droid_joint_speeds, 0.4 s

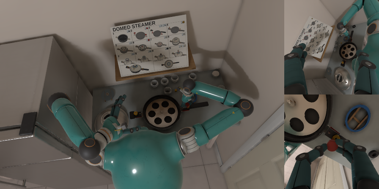R joints 63 94 -40 133 -80 91 -71, 334 -312 984, 0 -2 -100, 63 -78 2, 18, tips 0 -18 144, 12 17 146, -12 17 146. L joints 158 49 -23 118 -68 109 -48, 103 10 1434, 70 -55 -45, -67 -29 -68, 126, tips 0 75 145, 12 -74 147, -12 -74 147. Torso joints 465. Base. Camera -279 -93 2178, 53 5 -85, -11 -99 -12

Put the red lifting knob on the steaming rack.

[0.39, -0.84, -0.18, 0.02, -0.21, 0.33, -0.97, 0.98, 0.000, 0.000, 0.000, 0.000, 0.000, 0.000, 0.000, 0.000, 0.000, 0.02, 0.00, 0.00, -0.01, 0.00, 0.00, 0.00, 0.00, 0.000, 0.000, 0.000, 0.000, 0.000, 0.000, 0.000, 0.000, 0.000, -0.002, 0.000, 0.000, 0.000]
